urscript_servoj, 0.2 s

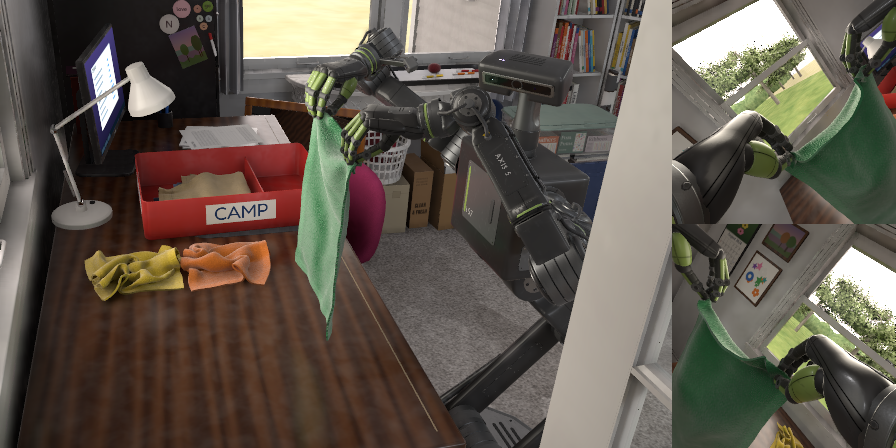R joints 126 42 -76 109 79 -68 51, 461 -56 503, 47 25 -85, 75 41 53, 1, tips 19 43 122, 21 59 126, 4 58 125, -13 52 122, -28 54 110. L joints 112 56 -57 108 86 -73 31, 465 175 503, 46 -26 -85, -75 41 -53, 0, tips 14 -42 123, 21 -57 126, 4 -56 126, -12 -50 122, -28 -52 110. Torso joints 345. Base. Camera 842 1271 956, -27 -85 -45, -96 28 5
servoj([2.2002, 0.7303, -1.3195, 1.9088, 1.3747, -1.1798, 0.8880]) # right
rq_move(253) # right
set_thumb([0.019, 0.043, 0.122]) # right
set_index([0.021, 0.059, 0.126]) # right
set_middle([0.004, 0.058, 0.125]) # right
set_ring([-0.013, 0.052, 0.122]) # right
set_little([-0.028, 0.054, 0.110]) # right
servoj([1.9481, 0.9828, -0.9979, 1.8928, 1.4949, -1.2699, 0.5416]) # left
rq_move(255) # left
set_thumb([0.014, -0.042, 0.123]) # left
set_index([0.021, -0.057, 0.126]) # left
set_middle([0.004, -0.056, 0.126]) # left
set_ring([-0.012, -0.050, 0.122]) # left
set_little([-0.028, -0.052, 0.110]) # left
set_torso([0.345])
set_base([0.000, 0.000, 0.0000])

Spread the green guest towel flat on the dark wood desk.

servoj([2.1755, 0.7290, -1.3278, 1.8793, 1.3498, -1.1585, 0.8626]) # right
rq_move(255) # right
set_thumb([0.017, 0.055, 0.117]) # right
set_index([0.020, 0.048, 0.122]) # right
set_middle([0.004, 0.053, 0.123]) # right
set_little([-0.028, 0.055, 0.110]) # right
servoj([1.9252, 0.9617, -1.0097, 1.8702, 1.4552, -1.2407, 0.5410]) # left
set_thumb([0.017, -0.055, 0.118]) # left
set_index([0.020, -0.046, 0.122]) # left
set_middle([0.004, -0.050, 0.123]) # left
set_ring([-0.012, -0.049, 0.122]) # left
set_base([0.000, 0.000, 0.0004])
